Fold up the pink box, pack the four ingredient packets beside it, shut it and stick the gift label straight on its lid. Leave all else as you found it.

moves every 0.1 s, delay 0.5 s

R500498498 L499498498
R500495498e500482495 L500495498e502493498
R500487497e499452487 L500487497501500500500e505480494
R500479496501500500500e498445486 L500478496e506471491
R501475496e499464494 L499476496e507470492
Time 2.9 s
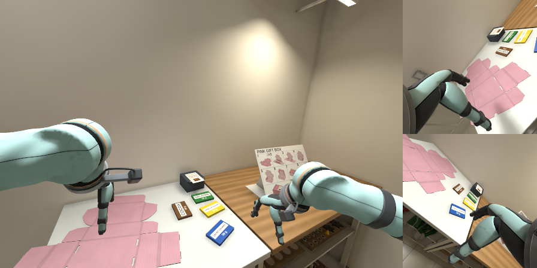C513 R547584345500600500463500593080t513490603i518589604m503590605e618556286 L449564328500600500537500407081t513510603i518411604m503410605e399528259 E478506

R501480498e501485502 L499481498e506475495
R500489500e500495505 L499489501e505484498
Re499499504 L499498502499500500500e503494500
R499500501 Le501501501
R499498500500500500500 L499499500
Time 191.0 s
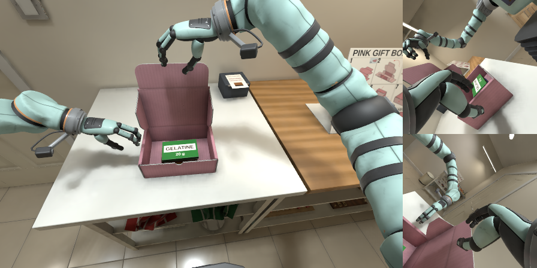C547 R484541342459590512409458500037t512515604i518564605m503564605e577550309 L449593322540591506409540491044t512489605i518433606m503432606e378534261 E492538

R495523514498502501500i500505500m500505500 L501506499m500501500
R499539505
R502527501 Li500501499m501503501
R502509500 Lm500504502
R501500499 Li499502500m500504502
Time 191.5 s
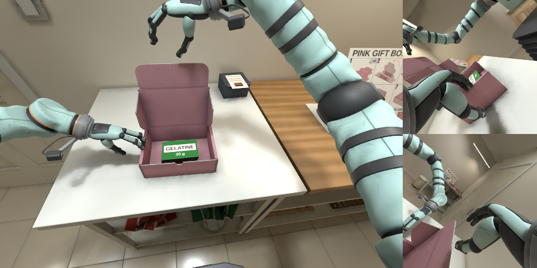C547 R479537353456590505410456508052t512507604i518572605m503572605e566546312 L449598323540592505409540491054t512493605i518427606m503426605e378537264 E492538

Li499502500m500504502
Lm500505502
hold
R503499500 Li500502500m500506502
R504499500
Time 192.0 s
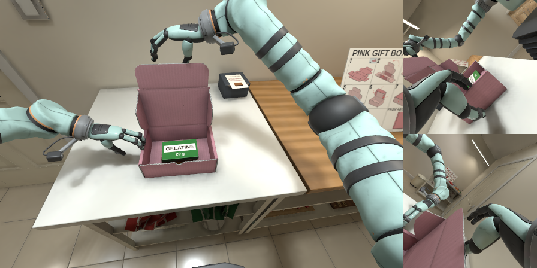C547 R478548354456590505411456509057t512505604i518574605m503574605e568553312 L449598323541591505409541491055t512494605i518427605m503425604e378537264 E492538

hold
Lm500506501
hold
Lm500507501
R501499495 Li501501501
R503500482 L502507499
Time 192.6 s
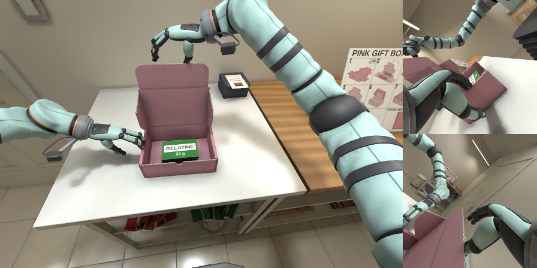C547 R479548354456590505411456509057t512505604i518574605m503574605e568554312 L449598323541591505409541491054t512494605i517428605m503426605e378537264 E492538

R505500471
R505502467500499500500 L502507499m500508501
R505504467 Li500501500
R505506467499498500500
R504508468500496500500t501500500
R504511469501494500500t502499501 Lm501509501
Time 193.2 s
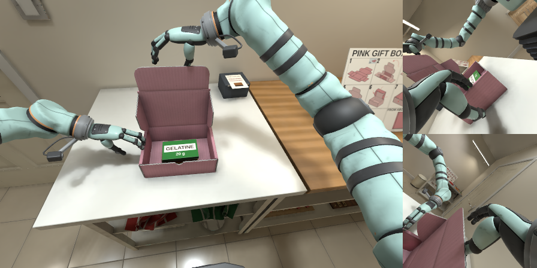C547 R480548347456590505411456509057t512505604i518574605m503574605e573555311 L449598323541591506409541491054t512494605i518428606m503426605e378537264 E492538

R504511473500494500500t503499501
R502506485500496500500
Rt504499500
Rt504499500 Li500500499m500509501
hold
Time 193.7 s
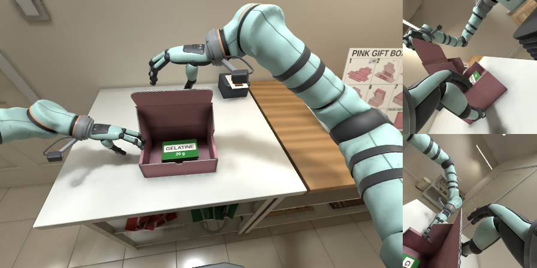C547 R481552329455589504411455504056t511505604i518574605m503574605e582559308 L449598323541591506410542491054t512494605i518428606m503426605e378537264 E492538

R501501495500499500500
R503510483500495500500 Lm500510501
R504519473501492500500t503499499
R504524470502491499500
R504527471502491499500 Li500500501
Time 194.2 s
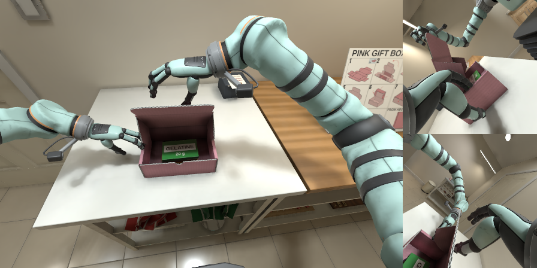C547 R482554326455589503411455500056t512505605i518574605m503574605e583561307 L449598323541591506410542491054t512494605i518428605m504427605e378537264 E492538

R503530475501490500500 L501508499
R503532478501490500500t502498500
R503534481501490499500
R502536483501490499500 Lm500511500
R502538487501491500500t504499501
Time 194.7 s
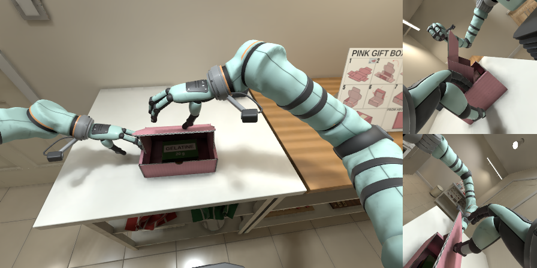C547 R483565313456590500411456487056t513505604i518574605m503574605e586569304 L449598323541591506410542491054t512494605i518428605m503427605e378537264 E492538

R503535491501492500500 Lm501513498
R503518496501495500500
Li500500499m501512499
hold
Rt500499500
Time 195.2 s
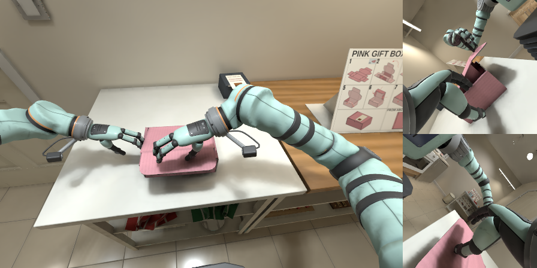C547 R484584303457590494415458469058t513504604i518574605m503574605e588582298 L449598323542590506410543491055t512494605i518428606m503425606e378538264 E492538

hold
Rt499500500
R499500501 Li500500501m500511501
R498500501t498500500
hold
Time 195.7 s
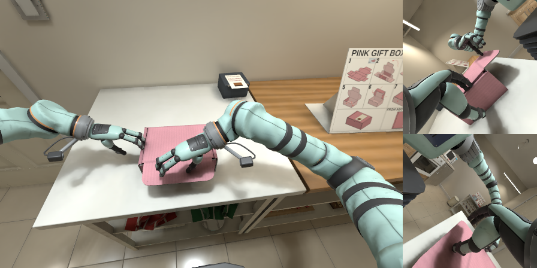C547 R485589301458590493416458465057t515504605i518574605m503574605e587585297 L449598324541591506410542491054t512494605i518428605m504428604e378538264 E492538

Rt498500500
Rt498500500
L501507499t500501500i500499500m501510501
L499498504498500504500
L497485512498500505500t500502500m501509502e510483509
L498481524499499507500t500504500i500497500m500505501e515484515
Rt499500499 L500485532499499508500t501500500i500501500m499497500e520492522
L500491535499499507500t500505500i500496500m499487499e525497528
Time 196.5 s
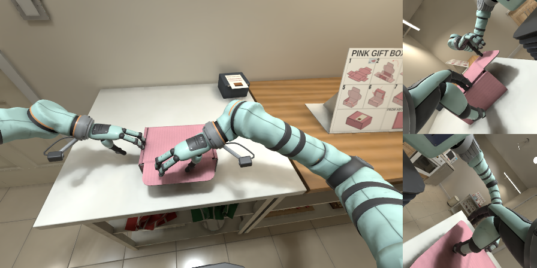C547 R484589302458590493416458465057t513504605i518574605m503574605e586585297 L449598323541591506410542491054t512494605i518427606m503427605e378538264 E492538

L501494536500499507500t500499500i500501500m499492499
L508496532500498507500t500505500i500495500m500490499
L516500526499498507500t500502500i500498500m500496499
L525503519500499507500t500507500i500493500m500492500
Rt501500501 L533506513500499507500t500504500i500496500m500497500
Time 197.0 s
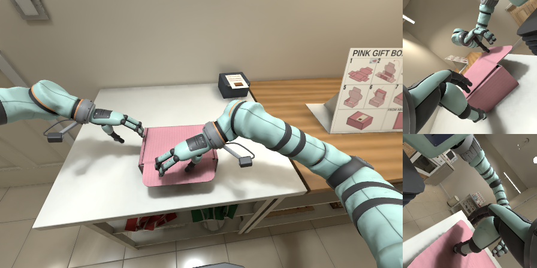C547 R484589301458590493416458465057t512505604i518574605m503574605e587585296 L448592335532595503406532489054t513496605i518426606m504433607e387532272 E492538

L537507510500498507500t500506500i500494500m500493500
L538508508500498507500m500497500
Rt501499500 L539509506500499507500t500506499i500494499m500492500
L540510503500499506500t500505499
Rt501499500 L534509496500499504500i500497499
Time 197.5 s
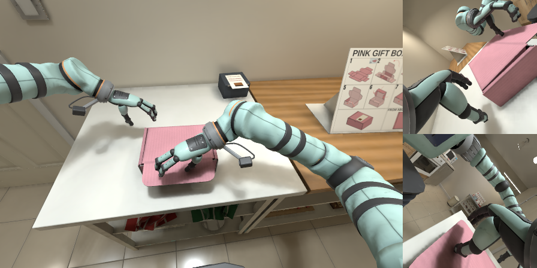C547 R484589301458590493416458465057t512505604i518574605m503574605e587585296 L456593349520598502403520487070t512502605i518419606m503420606e402532284 E492538

L525506488
R499506498 L514503488
R499515499
R499519497500498500500t501499500
R500520493500496499500
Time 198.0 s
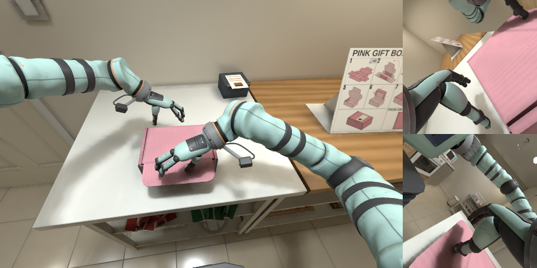C547 R484589301458590493416458465056t512505605i518574605m503574605e586585296 L476598353508600501401508485081t512509604i518413605m503412606e418531291 E492538

R500523492500496499500t500498500
R499523494500496500500t498496500
R499522496500497501500t497495500
R500521497
R500515498t496495499
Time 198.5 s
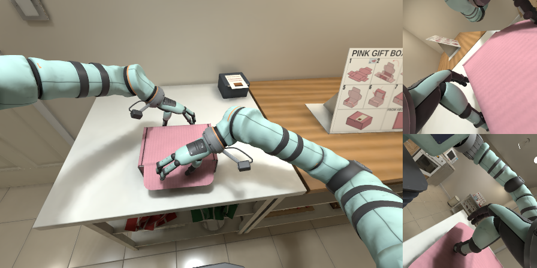C547 R484595300458590492417458464055t514506605i518574605m503574605e586589294 L481600350507600501401507484081t512511603i518411604m503411606e418531292 E492538

hold
Rt496496499
Rt496496499
R500492502t495496500 Li500499500
R500482505
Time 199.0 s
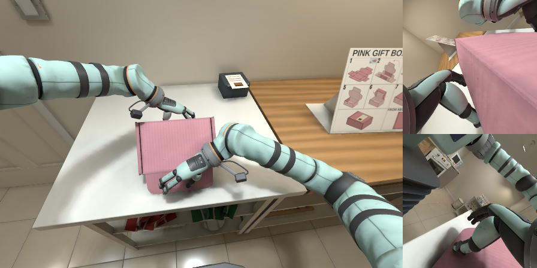C547 R485607297459590490419458460057t515505605i518574605m503574605e586595289 L481600350507600501401507484081t512511603i518411604m503411606e418530291 E492538

R499476507t495497500
R499475508t496499500
R498476510
R498478513t499501500e492489511
R499485509e493494507
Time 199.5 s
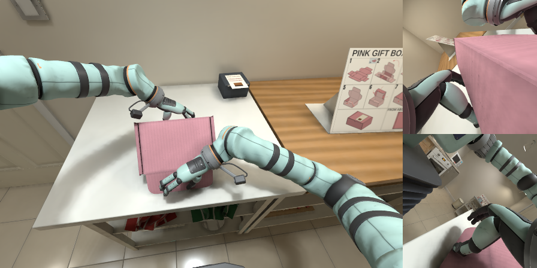C547 R485605298459590490418458460058t513503604i518574605m503574605e586593291 L481600350507600501401507484081t512510603i518411604m503411606e418531291 E492538

R499493503t500501500
Rt500501500
hold
Rt501502499
R500499499
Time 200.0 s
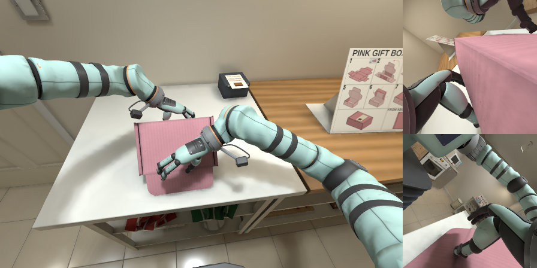C547 R484593304459591490418458460059t511502605i518574605m503574605e584586297 L481600350507600501401507484081t512510603i518411604m503411606e418530291 E492538

hold
R500499498 L499499497
hold
Rt501499501 L499498498i500501500
hold
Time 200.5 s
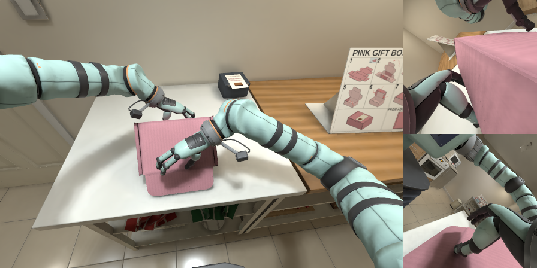C547 R484593304459590490419458460056t512505604i518574605m503574605e584586297 L481600350507600501401507484081t512510603i518411604m503411606e418530291 E492538

hold
hold
Li500499500
hold
hold
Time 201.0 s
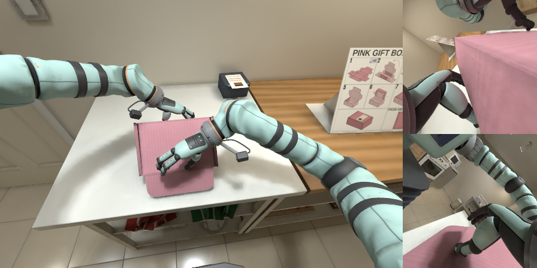C547 R484593304458590490419458460056t513505604i518574605m503574605e584586297 L481600350507600501401507484081t512511603i518411604m503411606e418530291 E492538

Rt499498500
hold
R500502497500499500500
R502509492
R503515488500499500500t500498500
R503517487
R502516486
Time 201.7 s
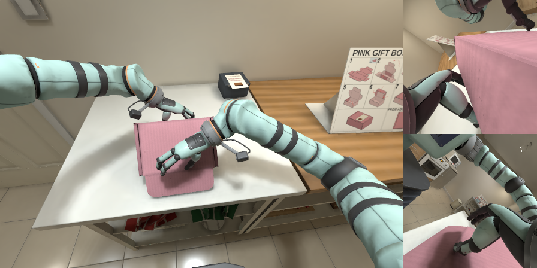C547 R484593304459590490419458460056t513505605i518574605m503574605e584586297 L481600350507600501401507484081t512511603i518410604m503411606e418530291 E492538

R502516486
R501513489
R500508496
R500503500t499500499 L499497501
L497495505
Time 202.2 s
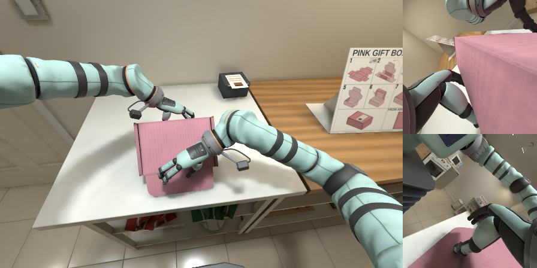C547 R485599299459590490419458458057t513504605i518574605m503574605e586591292 L481600350507600501401507484081t512511603i518411604m503411606e418530291 E492538

L495493509
L495491510
L493488509
Rt499500500 L490483507
L486477506
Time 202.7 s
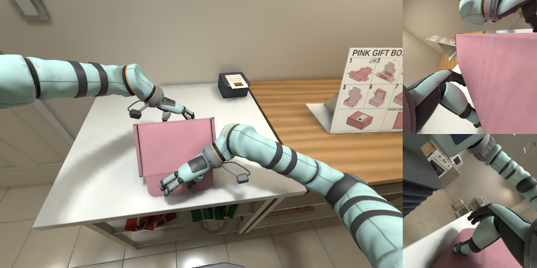C547 R486605296459590490419458459057t513504604i518574605m503574605e587594290 L480599351507600501401507484081t512511603i518411604m503411606e418530291 E492538

L480471506
R499497500t499500501 L477472504501500499500t500498501i500502501m500502500
R499493502 L476483499501500497500
R499490503 L474492494501500496500t500496501i500505501m500504499
R499490505 L474495492501500495500t500489502m500501500
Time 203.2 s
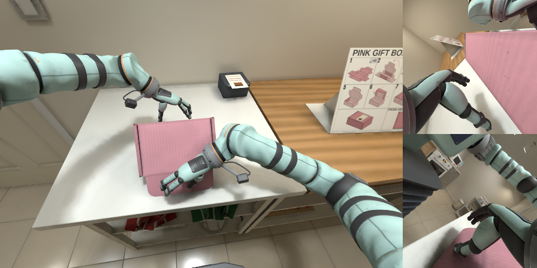C547 R486605296459590490419458459057t513504604i518574605m503574605e587594290 L476593356507600501401507485081t512511603i518411604m503411606e419529291 E492538

R499491504 L475494493500500495500t500498500i500501500
R499495501 L475494493500500495500t500497500i500501499m500504500
L476495491501500495500t500498500i500499499
L477495490501500495500t500498500i500499499
L478496489500500495500t500498500i500502499m500505500
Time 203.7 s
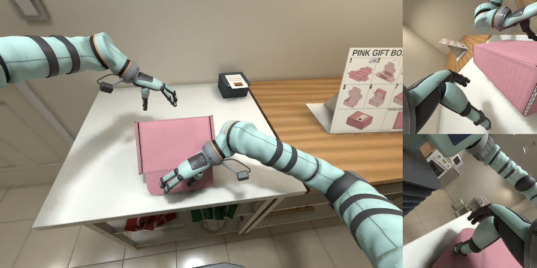C547 R485602298459591490419458459057t513505605i518574605m503574605e587592292 L463583357512599503402512485081t512508604i518415606m503414605e409527287 E492538

Rt499499499 L479496488500500495500t500500499i500502498m500505500e485501489
L481497485501501495500t500497500i500497499m500505500
L484498481501501495500i501490497m500505500
Rt500499500 L486499478500500495500t500496500m500505500
L488499477500500495500m500504500
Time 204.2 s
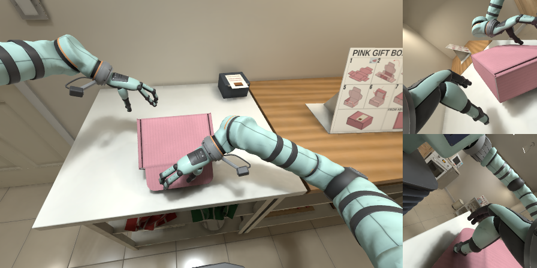C547 R485601299459591490419458459056t512505605i518574605m503574605e586591292 L450581353522598504404522485070t512501605i517421607m503418605e398528281 E492538

L491500481500500496500t500497500m500503500
L496499490t500497500i500499500
L500498497500501499500
Lt500500499i500503501
Lt500491500i499511502m500504500
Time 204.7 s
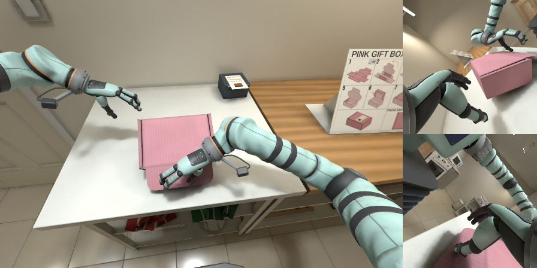C547 R485601299459591490419458458057t512505604i518574605m503574605e586592292 L441581344531595506406531485066t513498605i518414605m504426605e387528271 E492538

Rt500499500 Lt500500499i500504501m499500500
Lt500499500i500506500m500499500
Li500508499m500498500
R500496503 L501499499t501488500i500505501m500503500
R499493508 Lt500501500i500498499m500499500
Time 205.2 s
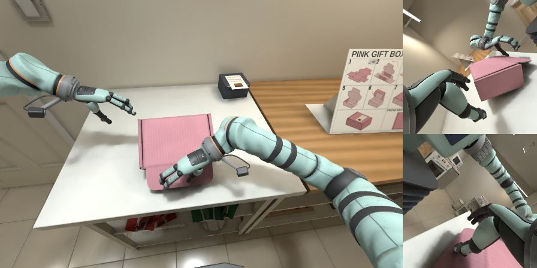C547 R485601299459591490419458459056t512505604i518574605m503574605e586592292 L439581340534594506407535486062t513495605i518414605m504428605e385529269 E492538

R499492509 Lt500502500i500501499m500499500
R499491508t500498500 Li500500499m500498500
R499491508 Li500504500
R499491508
R499491508t499498500
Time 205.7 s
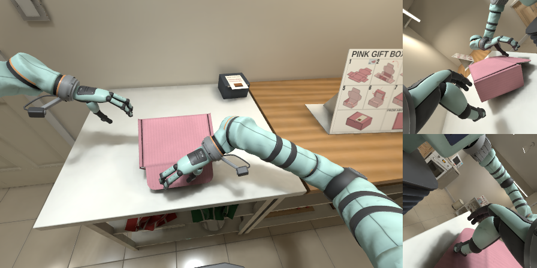C547 R485600300459591490419458459056t513505604i518574605m503574605e586590294 L440581340534594506407534486050t513489605i518425606m503429605e385529270 E492538

R499491508 L501500497
R499491505t499498500 L503504491500500499500
R500487501t499498500 L506509485500500498500
R500478500 L507512482500500498500
R500470502 L506512482500500498500
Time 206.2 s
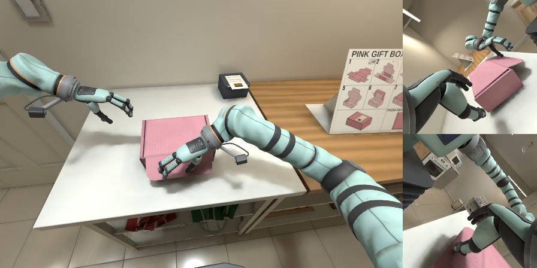C547 R484596306459591490419459458056t513505605i518574605m503574605e584587297 L440581340534594506407534486054t513493605i518427606m503427605e385529269 E492538

R500466505 L506513482501500498500
R499466507 L507512483501500498500
R499467510 L505507489
R499469511t500501500 L502501495
R500480507
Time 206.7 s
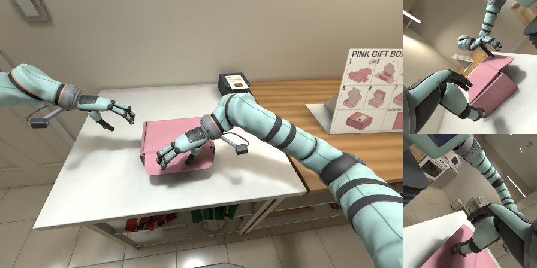C547 R484587308459591490419459459058t513504605i518574605m503574605e583581300 L442586334536593506408537486054t513494605i518427606m503427605e381531265 E492538

hold
R501498499
hold
hold
hold
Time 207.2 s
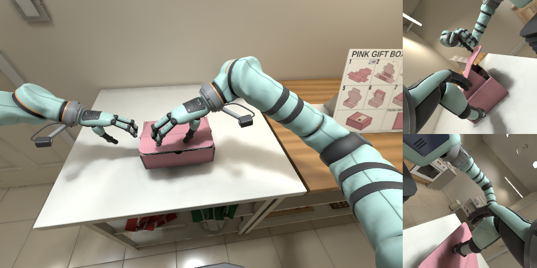C547 R483571313459591490419459458058t513503605i518574605m503574605e580570305 L444591329538592507409539486054t513494605i518427606m503427605e379533263 E492538

hold
L501499500
hold
L501498499
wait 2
R517491508 L499505492507501497500
R535485517501501501500i500499500 L497512485514501495500
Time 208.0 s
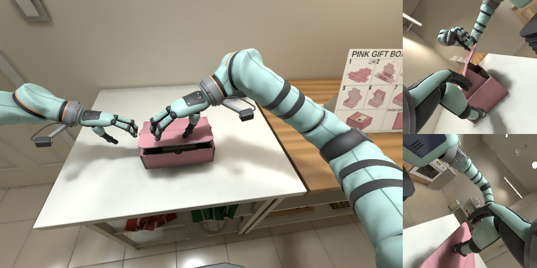C547 R483570313459591490419458459057t513504605i518574605m503574605e580570305 L444591329538592506409539486054t513494605i518427606m503427605e379533263 E492538

R544491516503503503500t500501500 L496513483517501494500
R548500513504505504500t500499500 L497514484517501495500
R549504512504505504500t500501500m500499500 L501518487514501496500
R548507512504505504500t500500499m500499500 L505522491510501497500
R545514513504506504500t500505500i500496500m500498500 L507521495505500498500
R540522514505506504500t500501500i500499500m500499500 L507516499502500499500
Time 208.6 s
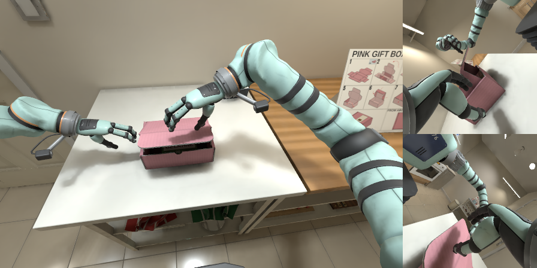C547 R495567319457590493419457460057t513504605i518573605m503574605e589569302 L443595325544587521411546495054t513494605i518427606m503427605e374538256 E492538

R530532514505506504500 L504508500
R520540513504506504500 L501501499
R514544512504506504500i500501500
R510544511505506504500
R500542507504505503500
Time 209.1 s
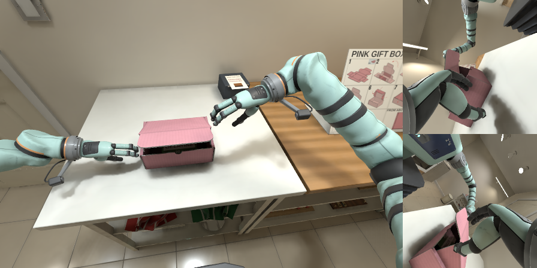C547 R519573327449586505419454465052t513507604i518571605m503573605e606575288 L445606322549580534414551503054t513494605i518427606m503427605e372548254 E492538

R490537502
R486529499
R486520497
R490510497 L502499499
R494502498 L505498500
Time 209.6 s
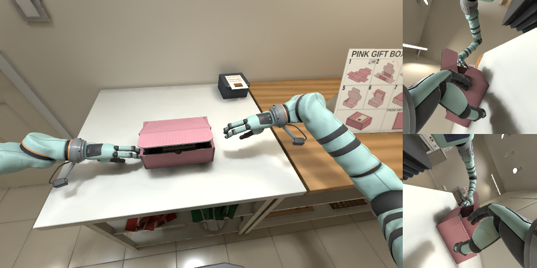C547 R525597334443580517419449470054t513506605i518572605m503573605e606592277 L445607322549580534414551503054t513494605i518427606m503427605e371548254 E492538

R495498498 L506498500
R495498498 L506499500
hold
Rm500505500 L504500500m500494501
Rm500507501
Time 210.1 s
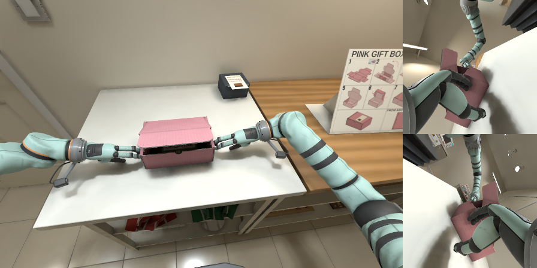C547 R519607333443581518419450470054t513506605i518572605m503572605e601598276 L446607322549580534414551503053t513494605i518427606m503428605e372548255 E492538

Rm500508501 Lm500492501
R498499499499500499500t500501500m500509501 L503499500498500501500m500491501
R498493499494500498500m500510501 L503493499493500500500m500490501
R498486498488500497500m500511500 L504486499487501499500e506485511
R499482497484500497500m500512500 L504482499484501499500m500489500e507483512
R499482498484500497500m500513500 L504482499484500499500m500487500e508485512
R498483499485500497500m500514500 L503483500485500498500
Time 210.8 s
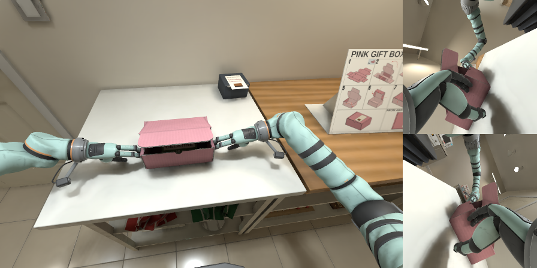C547 R519607333443580518419449470051t513506605i518572605m503568605e601598276 L447606322549580535414551503051t513494605i518428606m503432605e372549255 E492538

R497484499486500497500m500515500 L503485500486501498500m500486500
R497486500487500497500m500515500 L503487501487501499500m500485500
R497488500489499498500m500516500 L503489502488500499500
R497490501490499498500m500516500 L503490502490500499500m500484499
R497491502490500498500m500517500 L504490502491501499500m500483499
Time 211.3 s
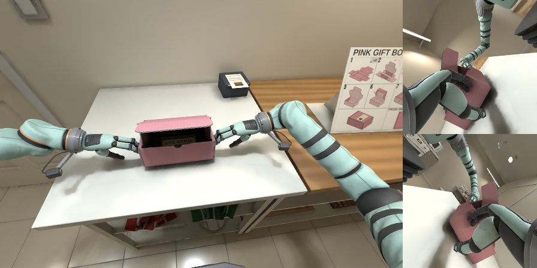C547 R519599332446584498417446483051t513506605i518572605m504568605e602589282 L447599321552584514416553490051t513494605i518428606m504432605e374540258 E492538

R497490503491500498500 L503491504491501499500m500483499
R496491504491499498500m500517499 L503492506491501500500m500483499
R495492506491499498500m500517499 L503492507490501500500m500483499
R495492507492499498500 L503492508490501499500
R495492507492499498500m500517499 L504493508491501499500m500483499
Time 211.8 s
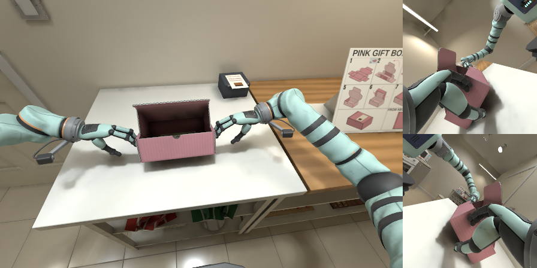C547 R519594333449583479415447496052t513506605i518572605m504569605e601584287 L447593322555583496418553478052t513494605i518428606m504431605e377538261 E492538

R495493505492499498500m500517499e486496512 L504494507492501500500
R496495502495499498500m500518498e488499508 L504496504495501500500m500483499
hold
L505498498m500483499
hold
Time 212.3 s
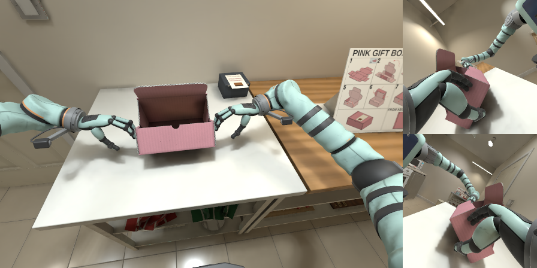C547 R519590337451580465414449505052t513506605i518572605m503571606e597579293 L446590325558579481420551469053t513494605i518428606m503429605e381537267 E492538

hold
R497503491507499500500m500518499 L506503492507502502500m500482499
R498508484514499502500 L507507485514502503500
R499509481517498502500 L507509482517501504500
R499510481518498502500 L507510483518501504500
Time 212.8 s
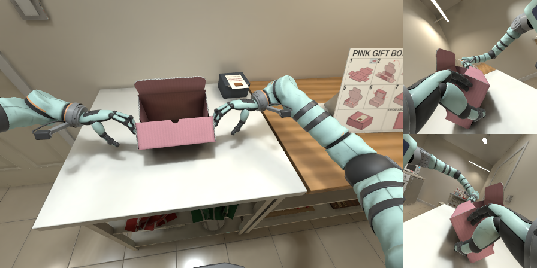C547 R518589338452578460414450508053t513507605i518572605m503572605e595580294 L445589327559578476420550465053t513494605i518428606m503429605e382538268 E492538

R499512482517499502500 L507511484517502504500m500482499
R498513484517499502500 L507513485517502504500
R498513486517499502500 L507514487517501503500
R498514486516499501500 L507514487516501503500
R498514487515498501500 L506513489515501504500
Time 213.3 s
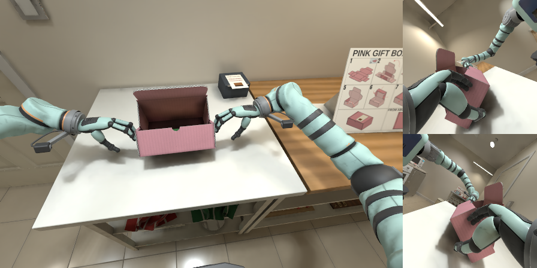C547 R519593334449583476415447498053t513507605i518572605m503572605e600586287 L446593322556583493419553476053t513494605i518428606m503428605e376538261 E492538

R497512489514498501500 L506512490514502504500
R497510492512499500500 L506510492511502503500
R497508493509500500500 L506508495508501502500
R497506494507499500500m500517499 L506507496507500502500
R497505496505499500500 L504505497505500502500
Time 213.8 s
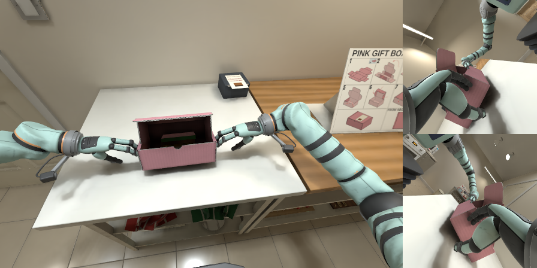C547 R520601328445584503418446482053t513507605i518572605m503572605e604595275 L447601316552583519416554492054t513494605i518428606m504428606e371543253 E492538

R503501497503499500500 L498500497502501502500
R509496497500499501500 L493493497
R510489492497497506500m500511499 L494478500497500502500m500489499
R508483486495496511500m500503500 L497466504493500503500m500497500
R505483482494495514500m500495501 L501470509488499505500m500504501
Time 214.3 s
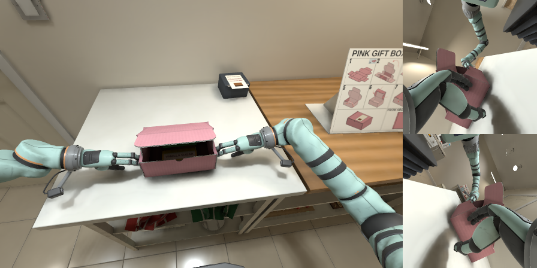C547 R521606325443580517419448472053t513507605i518572605m504572605e604601269 L447606314549580534415552502054t513494605i518428606m504427606e370547250 E492538

R501485481493495515500m500487501 L505481513484499506500m500513501
R495490482493495516500m500486500 L507488515482499506500m500514500e516480527
R492494483493496515500 L506490515483499505500
R494496488495498509500 L504493509490499503500
R498497495499499503500 Lm500502500
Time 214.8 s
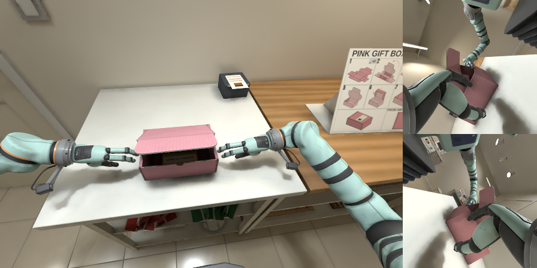C547 R524602321432573511428437471061t513507605i518572605m504588605e606602265 L445597315547584528413549499061t513494605i518428606m504412605e371538250 E492538

R499498498
L499498498500500500500
hold
hold
R504475495500500494500 L506508498
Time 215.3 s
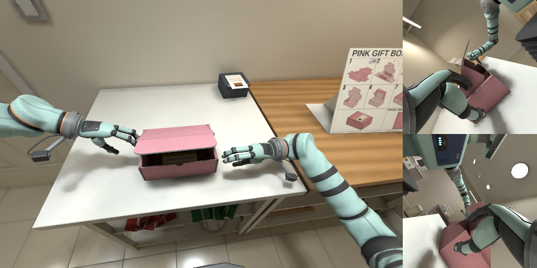C547 R521597313417556500446420474053t513507605i518572605m504573605e602608259 L447592321539592506409539486054t513494605i518428606m504427605e376531259 E492538

R506451490499501487500 L510515496500501500500
R502444490499501484500 L506513497
R495443493499501485500 L502508498
R486444497498501485500 L500505499
R477449499498502485500t500499500 L500506499
